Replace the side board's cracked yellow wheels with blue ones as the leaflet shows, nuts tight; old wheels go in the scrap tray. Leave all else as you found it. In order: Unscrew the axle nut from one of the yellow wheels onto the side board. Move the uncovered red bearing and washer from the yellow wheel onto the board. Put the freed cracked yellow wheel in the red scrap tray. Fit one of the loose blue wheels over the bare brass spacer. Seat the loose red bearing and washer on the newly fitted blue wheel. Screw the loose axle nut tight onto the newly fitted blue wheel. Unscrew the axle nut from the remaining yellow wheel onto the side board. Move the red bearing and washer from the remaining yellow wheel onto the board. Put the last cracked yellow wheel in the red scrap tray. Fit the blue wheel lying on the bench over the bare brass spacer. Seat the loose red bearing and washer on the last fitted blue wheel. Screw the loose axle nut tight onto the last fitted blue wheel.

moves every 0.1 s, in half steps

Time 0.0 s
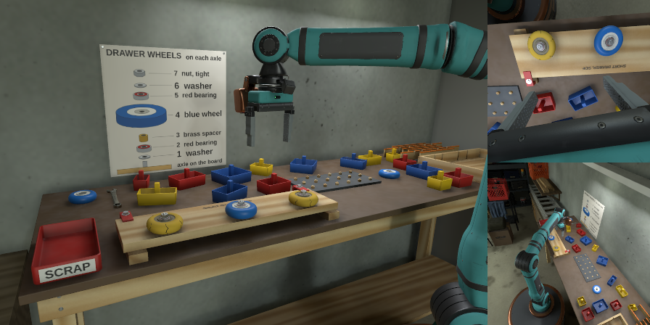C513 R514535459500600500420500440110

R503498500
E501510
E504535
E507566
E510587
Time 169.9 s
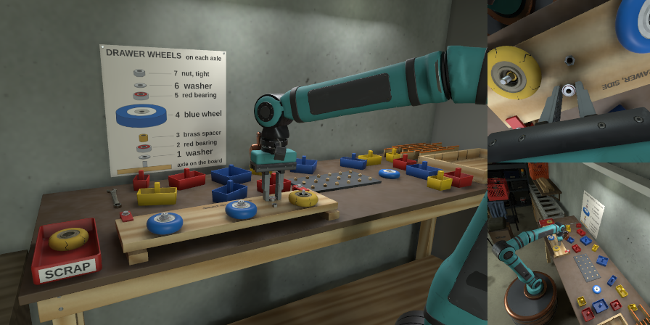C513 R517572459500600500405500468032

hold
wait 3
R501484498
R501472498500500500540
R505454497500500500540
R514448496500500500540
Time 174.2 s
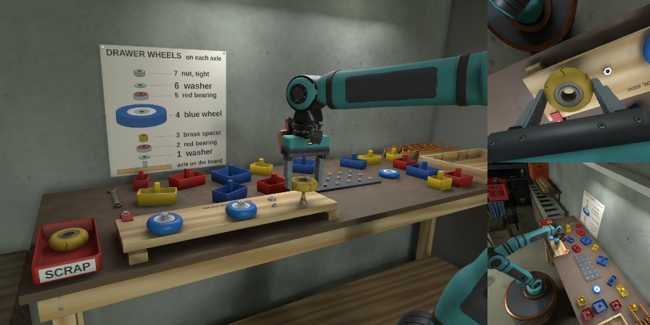C513 R535559453500600500405500468074

R421442458
R399462449
R385482442
R380492438
R378498435499496502500
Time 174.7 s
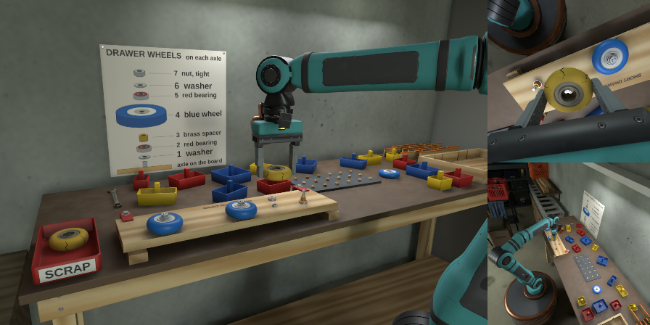C513 R515551443501600501405501468074

R380500436499492502500
R380500437499484502500
R380500438497478501500
R379498436497472501500
R379500437497466501500
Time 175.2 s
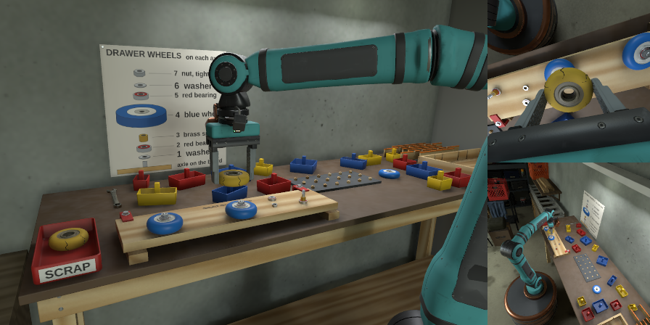C513 R489551430501600500410501457074

R380500436499462502500
R380500437499460502500
R379500437499460502500
R380500438499460502500
R381500438499460502500
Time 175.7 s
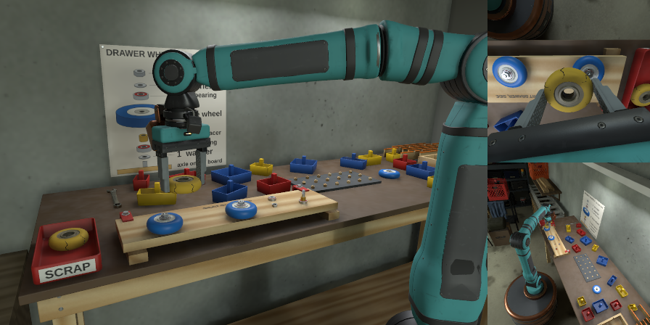C513 R464551417500600500426500433074

R381498438499458501500
R380498439500458500500
R379500438500460500500
R381502440500460500500
R382504440498462501500
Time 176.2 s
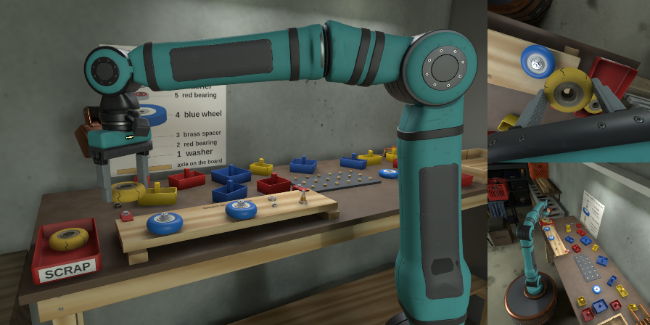C513 R438551404501600501449501414074

R386516442498464501500
R395534444498470501500
R417560456498478501500
R442576469499484503500
R470570483
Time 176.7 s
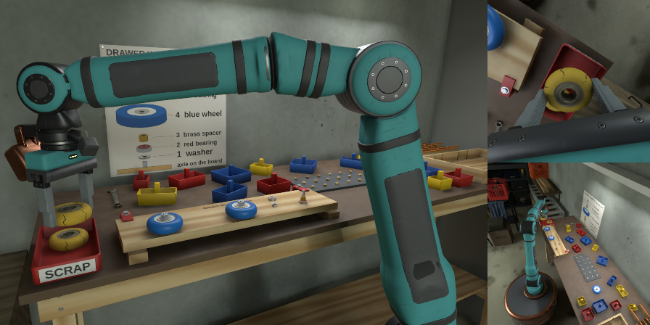C513 R417561393501600500468500405074

R489554491501496502500
R499530496
hold
hold
hold
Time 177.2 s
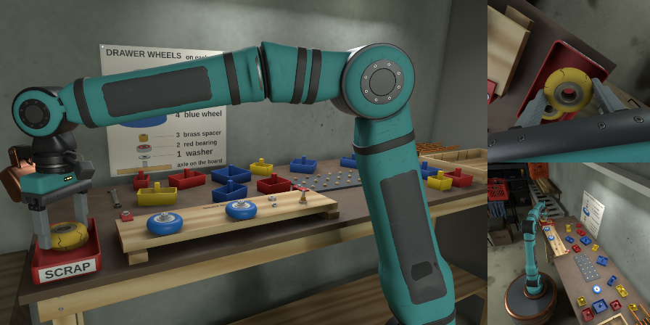C513 R415568392500600500470500405074

hold
hold
R504496501
R504494501
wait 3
R505510496
R508526493
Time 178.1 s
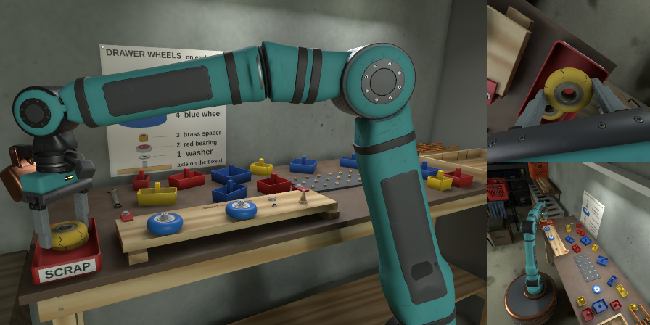C513 R415568392500600500470500405074

R508546493
R505556496
R504550499
R503540501
R503520501
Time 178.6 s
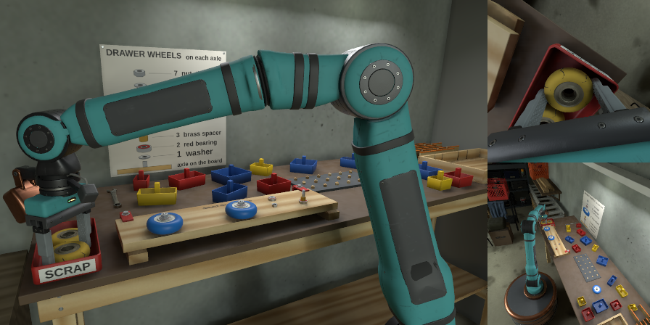C513 R416579392500600500470500405074

hold
hold
hold
R504498499500500500510
R504498499500500500509
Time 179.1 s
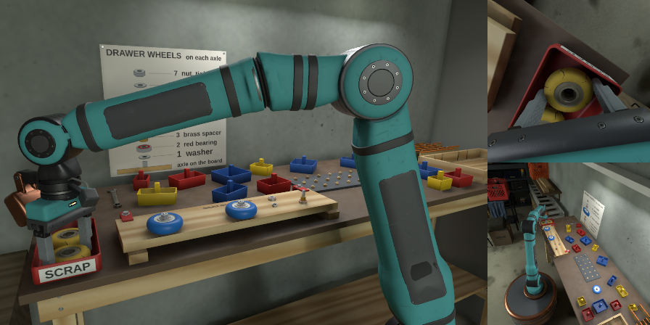C513 R416580392500600500470500405083

hold
hold
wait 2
R502482499
R502462499
R502432499
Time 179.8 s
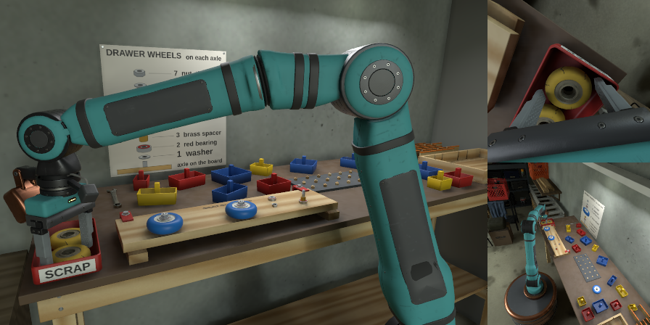C513 R416577392500600500470500405083

R508408504500500500513
R521392514
R543388530
R573406550
R595432567
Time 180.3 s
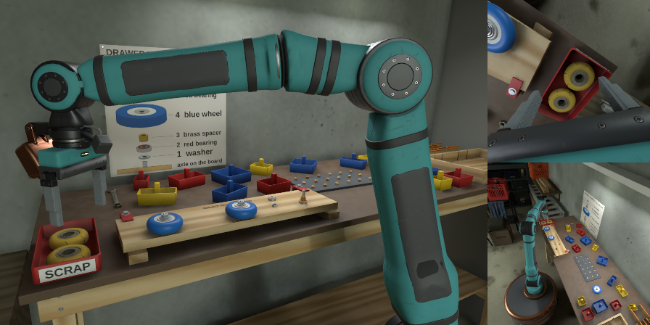C513 R423556397500600500470500405096

R609462579
R614482581500498500500
R617492584500496500500
R617496585500494500500
R618496585502492499500
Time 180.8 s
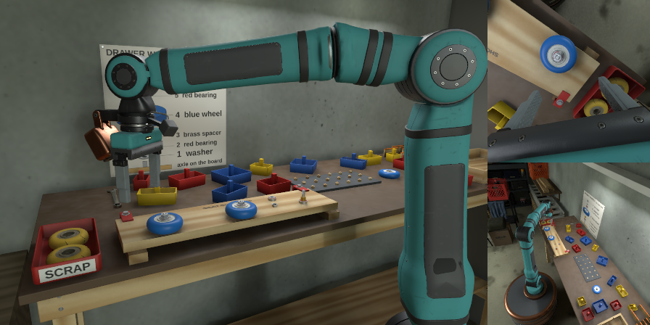C513 R447553415500600499472499404096

R617498584502490499500
R618498585502488499500
R618498584500486500500
R618496584500484500500
R620496584502482500500
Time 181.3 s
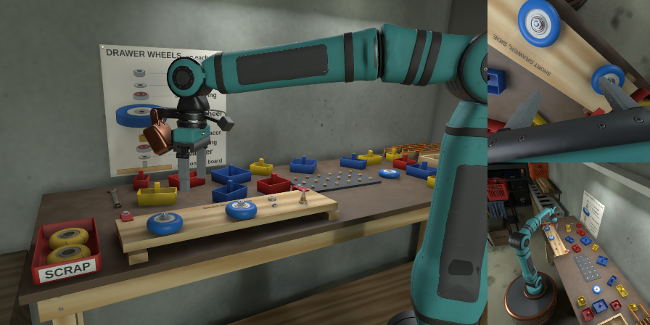C513 R472553433499600499481499402096

R619496584502480500500
R618498585502478498500
R617498586502478498500
R616498586502478498500
R617498585502478500500
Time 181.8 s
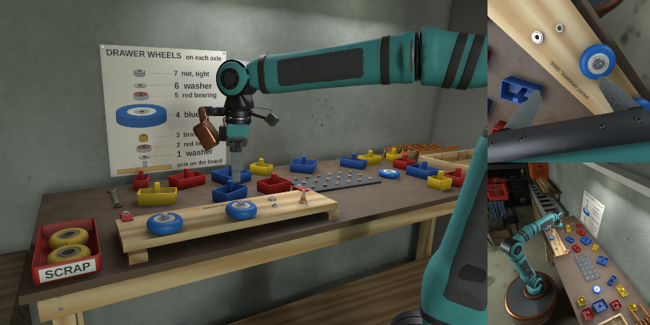C513 R497553451500600500497500400096

R618498585502478500500
R617496585502478500500
R618498586502478498500
R618498586500478498500
R617498586500478498500
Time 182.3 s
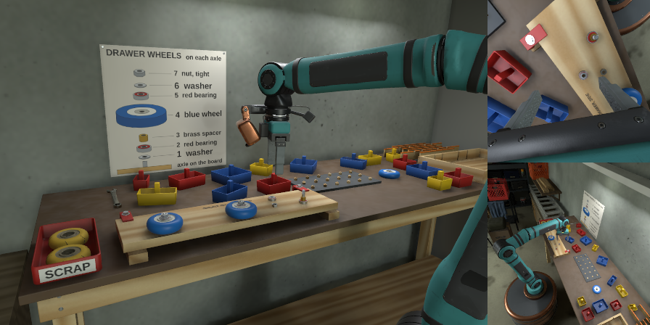C513 R521553469499600499513499401096

R617498586500478498500
R617496584502478498500
R619498585502478498500
R619498585502478498500
R618498588502478499500
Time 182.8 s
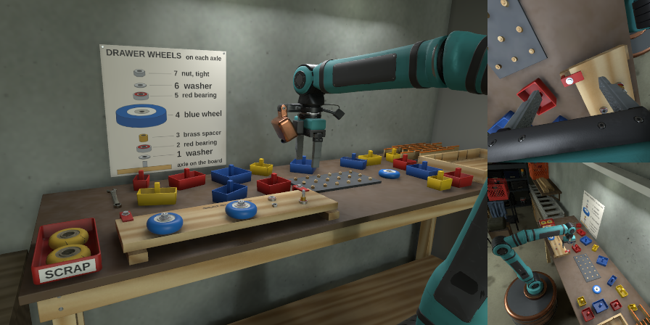C513 R546553487499600499529500404096

R616498588502478499500
R617498586501478498500
R617498587501480498500
R618498588501480498500
R619498588502480496500
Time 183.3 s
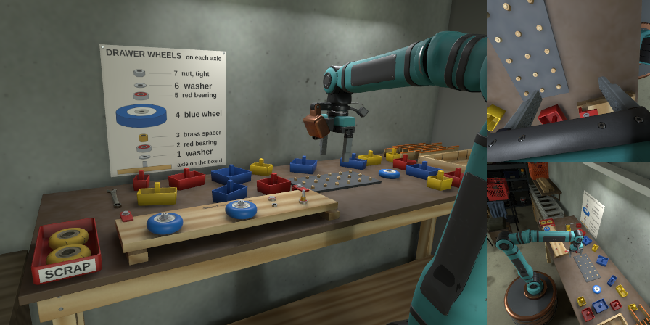C513 R570553506499600499544500410096

R619498586502480496500
R618498586501482498500
R617498586501486498500
R618498587501488498500
R618498588501490498500
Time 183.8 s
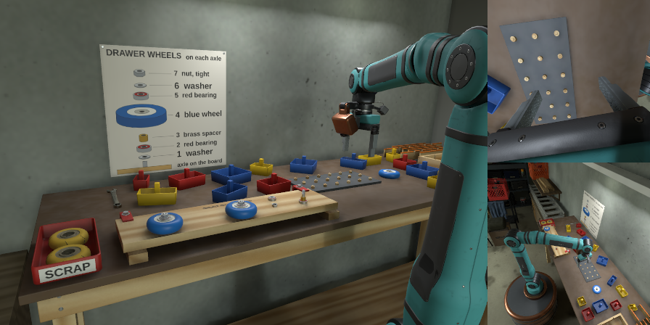C513 R595553524499600499554500416096

R617496588501492498500
R618498586501494498500
R618500586
R617502587
R615510587
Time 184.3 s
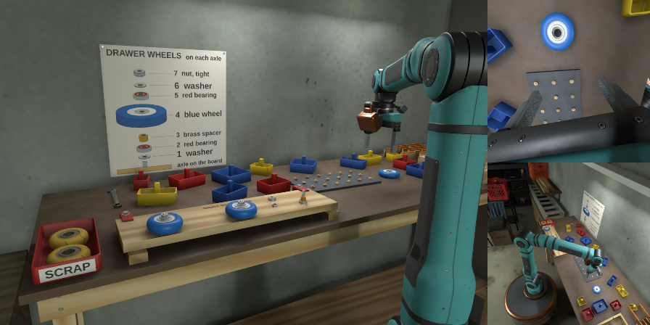C513 R620554542499600500557500418096

R605530580
R590552567
R563574546
R535584527
R513576509
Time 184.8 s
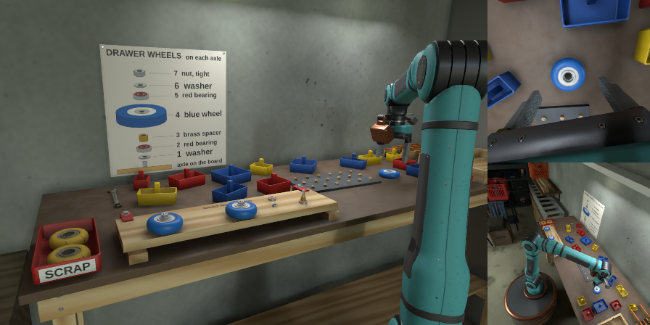C513 R635567553499600499557500418096

R503558502
R501534498
hold
hold
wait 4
R497498498
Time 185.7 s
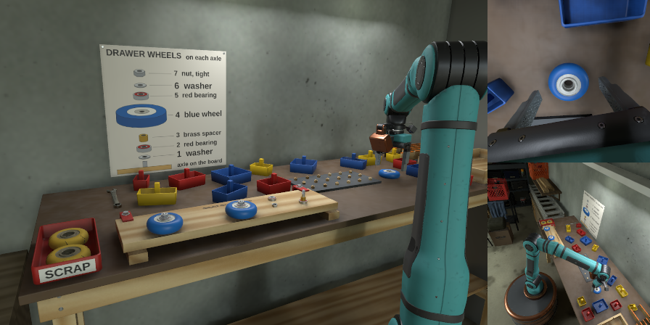C513 R635573554500600500557500418096

hold
hold
hold
R501504496
R501514496
R499526497
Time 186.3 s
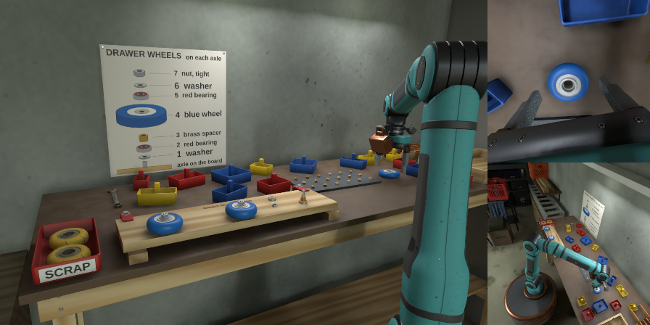C513 R635575553500600500557500418096

R499532497
R499532497
R499524497
R501514498
hold
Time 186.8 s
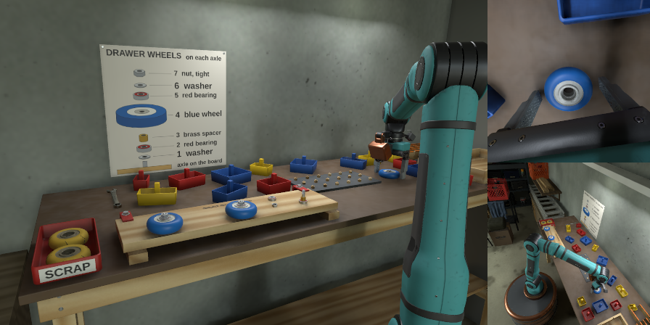C513 R635581554500600500557500418096

R499500497
R499498497500500500460
R499496497500500500460
R499496497500500500460
R499496497500500500460
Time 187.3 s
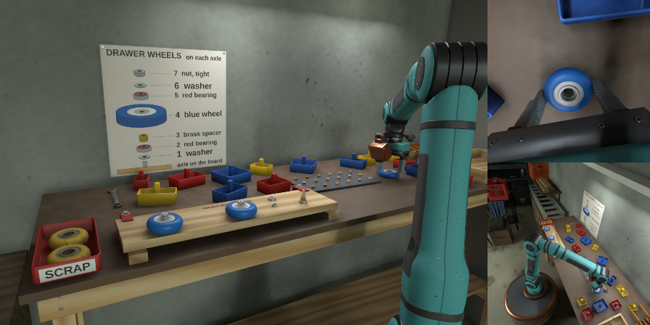C513 R635581554500600500557500418075

R499496497501500498490
R499496497501500498490
R499498497500500500490
hold
hold
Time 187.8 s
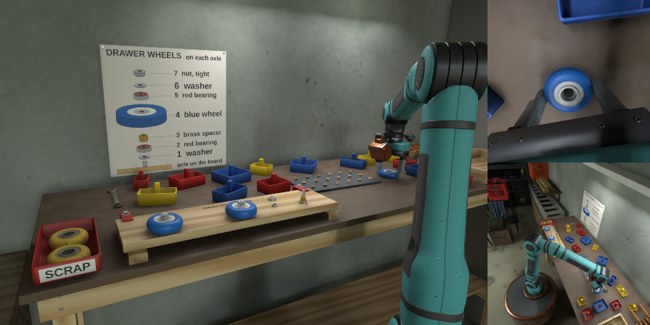C513 R635581553500600500557500418075

hold
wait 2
R499482497
R499464497
R499436497
R498412496
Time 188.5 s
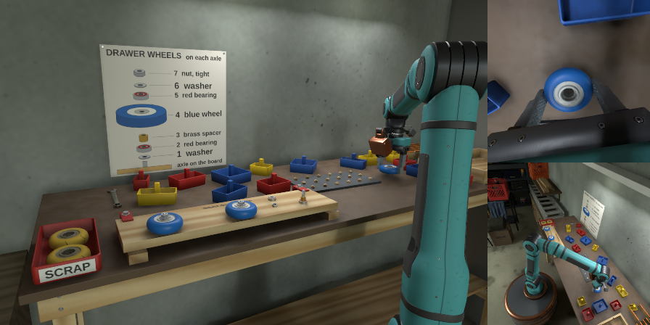C513 R635575553500600500557500418075

R489392488
R478382475
R455392452500498500500
R437412432500496500500
R419444417500492500500
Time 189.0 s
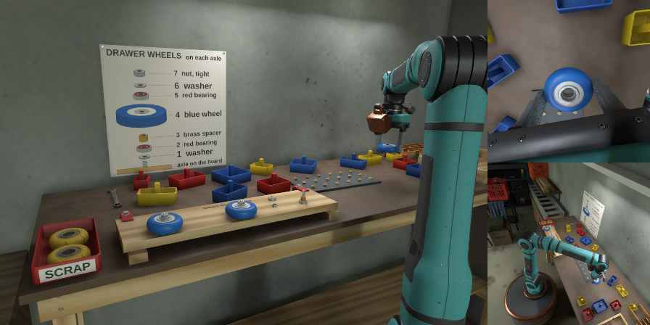C513 R627554546500600500558500418075

R411468408500490500500
R405486402500484500500
R405494400502480501500
R403496399502474501500
R404498399499472502500
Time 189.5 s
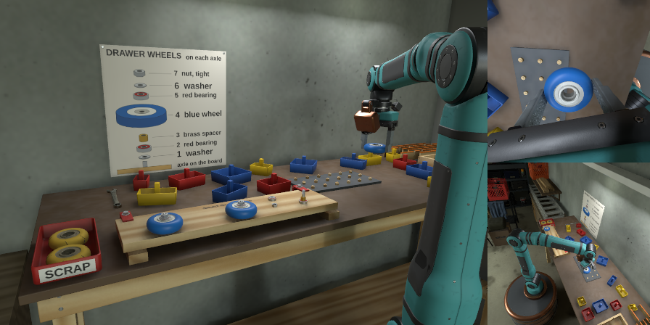C513 R607551525501600501568500427075

R404498400499470501500
R404498401499470501500
R404496400499470501500
R404496400498470501500
R404498400498470501500
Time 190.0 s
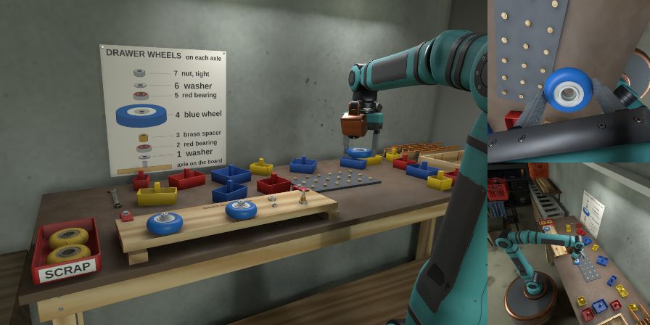C513 R587551504501600500583499444075

R405498401501470502500
R404498400501470502500
R405496401499470503500
R405498401498470501500
R405498401498470501500
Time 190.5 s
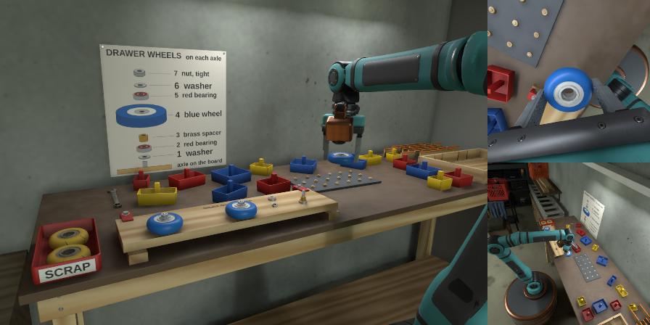C513 R566551484501600500593499463075

R404498402499472503500
R404498401499476503500
R405500401499482503500
R405504402499488502500
R412516409499492502500
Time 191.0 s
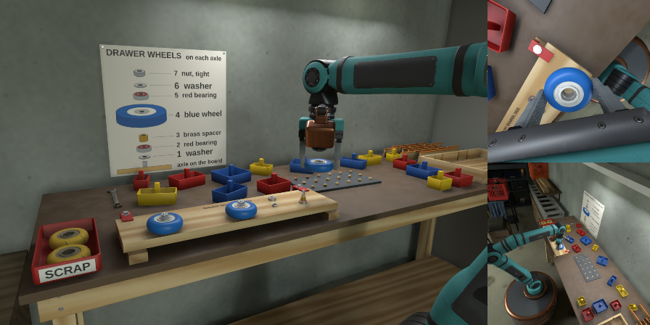C513 R546552463501600501597500477075

R421528420
R444538443
R465536465
R484526485
hold
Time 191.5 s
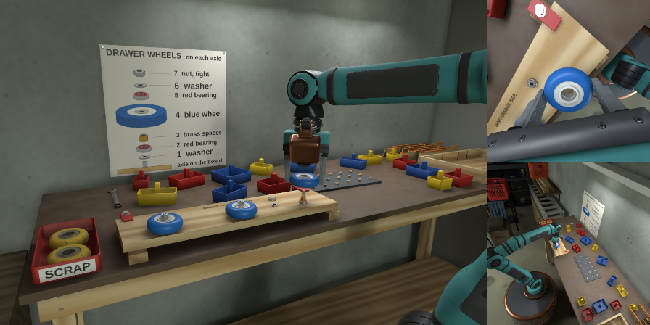C513 R537559453500600500598500478075

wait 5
R502498500
hold
hold
hold
R502510498
R502522498
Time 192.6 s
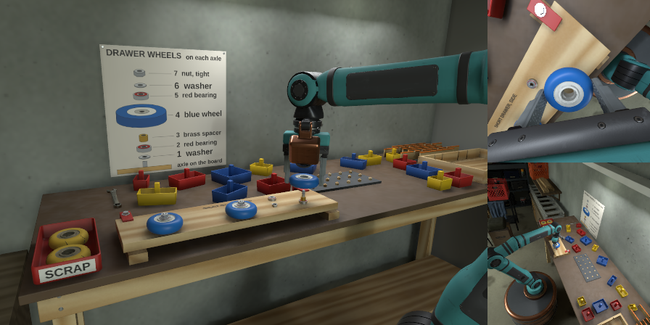C513 R537560454500600500598500478075

R502532498
R502534498
R502532500
R500528500
R502524500
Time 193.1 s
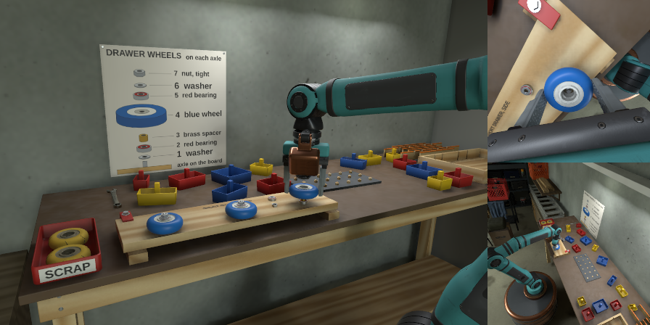C513 R537567454500600500598500478075

R500522498
R500520498
R500518498
R502512500
hold
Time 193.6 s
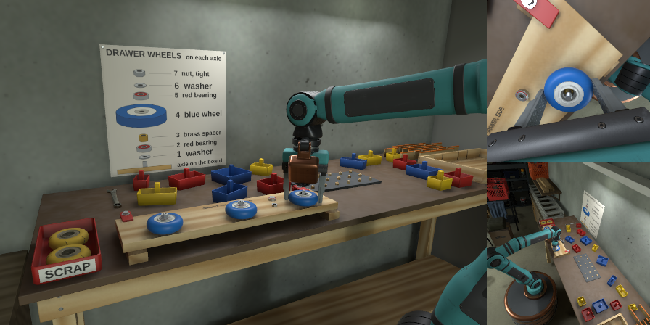C513 R537571454500600500598500478075

hold
R502502498500500500513
hold
hold
R500498500
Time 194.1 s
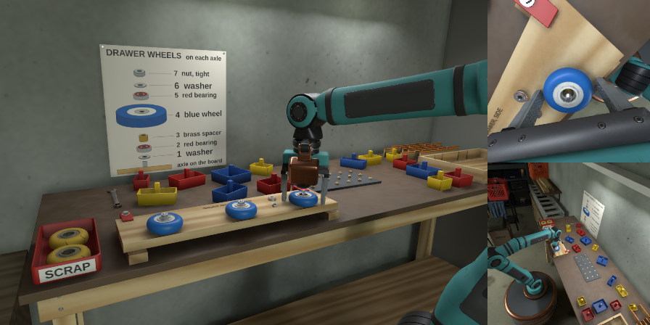C513 R537572454500600500598500478088

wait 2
R500484498
R500470498
R496454501
R488448503500500500460
R459454511500500500460
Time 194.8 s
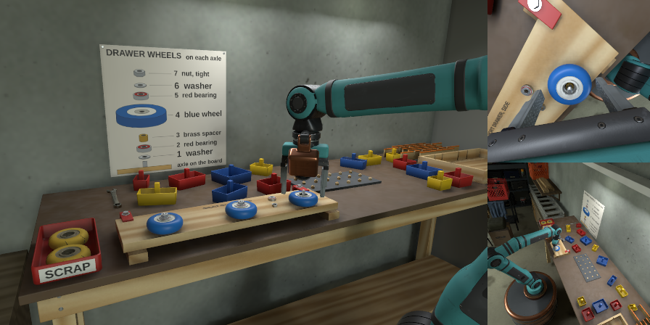C513 R536565454500600500598500478077

R432466517500500500460
R409488524500500500471
R407504525
R429520520
R456524512500500500500
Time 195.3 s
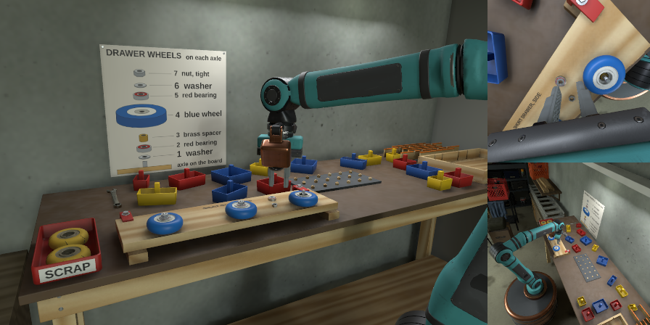C513 R519563458500600500598500478027

R480520504
hold
hold
hold
hold
R502506500
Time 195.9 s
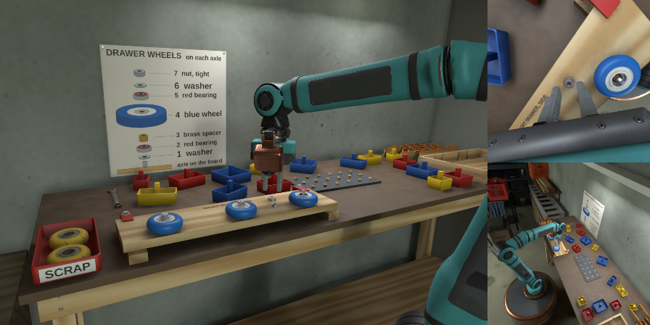C513 R517566459500600500598500478027

R502514498
R502522498
R502526498
R502526500
R502522500
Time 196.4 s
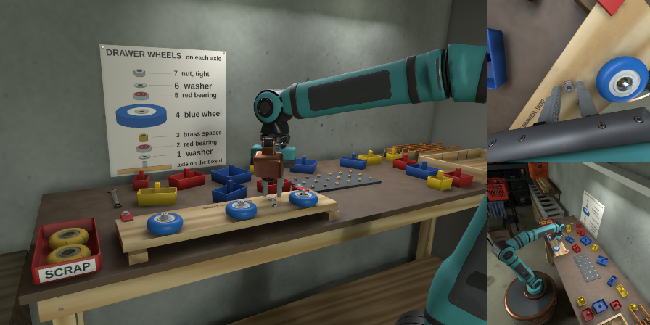C513 R517570459500600500598500478027

R502514500
hold
hold
hold
R500498498500500500497
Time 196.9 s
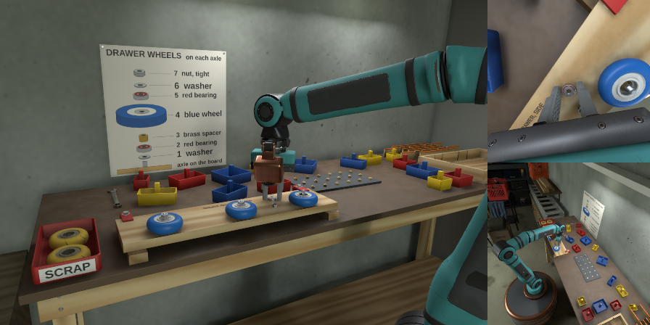C513 R517572459500600500598500478026

R500498498500500500496
hold
R502498500500500500497
hold
hold
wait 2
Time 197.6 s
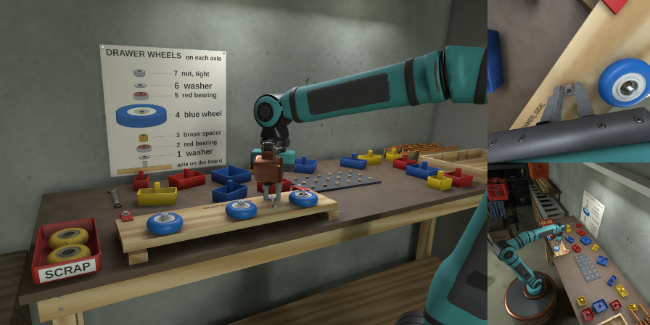C513 R517572459500600500598500478021

R502486498500500500490
R502470498500500500490
R505450497500500500490
R513438495
R537440490
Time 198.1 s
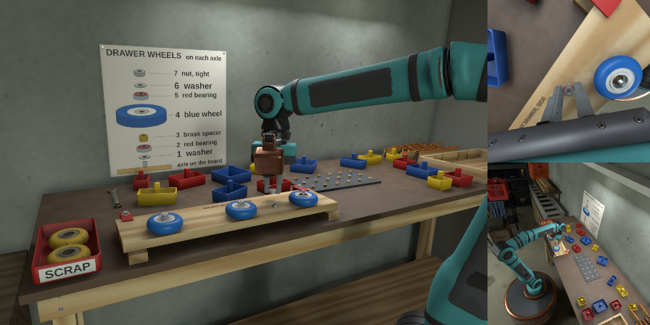C513 R518566459500600500598500478020

R560448483
R583468475
R590484474
R577494479
R556498486
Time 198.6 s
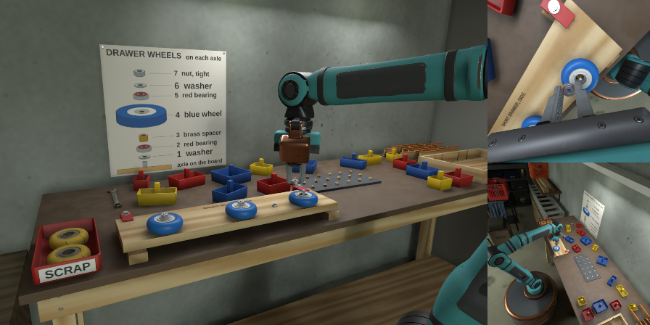C513 R533559455500600500598500478020

R531500491
R515500495
hold
hold
hold
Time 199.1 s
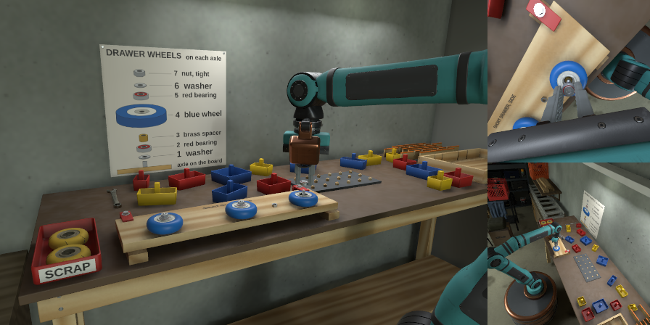C513 R537559454500600500598500478020

R500508500
R500518500
R500524500
R502524498
R502520498
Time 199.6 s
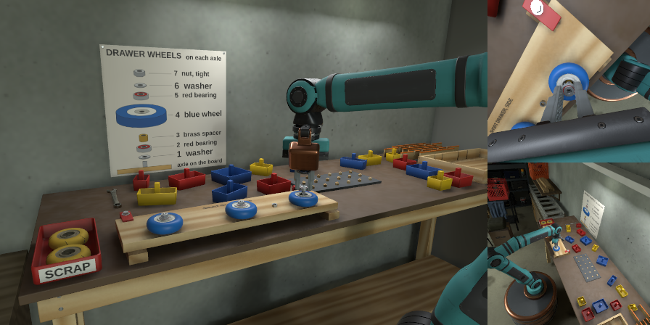C513 R537564454500600500598499478020

R502516498
hold
R500508500
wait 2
R500504500
R500500500500500500510
R500500500500500502507
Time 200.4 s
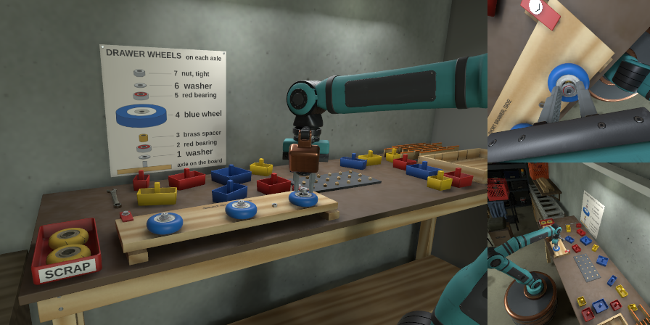C513 R537564454500600500598500478030

hold
hold
R502496498
R502492498
R502486498
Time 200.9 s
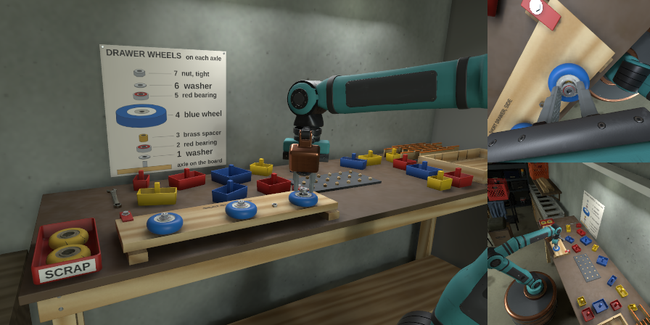C513 R537564454499600500598500478027

R502482500
R500482500
hold
hold
R502498498
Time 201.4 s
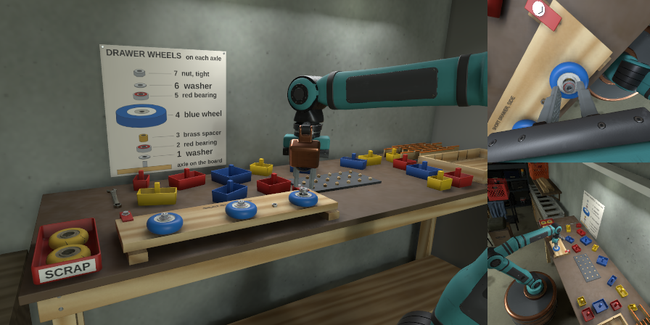C513 R537562454499600500598501478027

R502498498500500500485
hold
hold
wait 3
R502504500
R502510500
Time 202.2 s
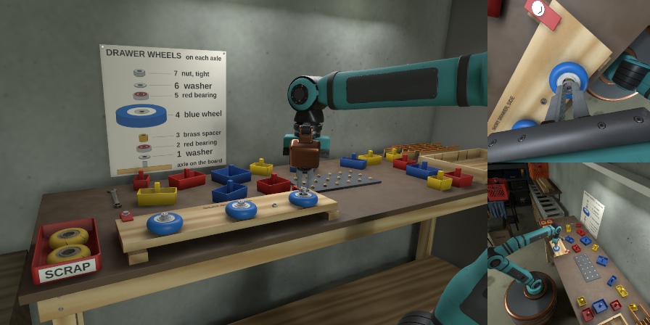C513 R537562454499600500598500478012

R500514500
R500516498
R500522498
R500526498
R500528498
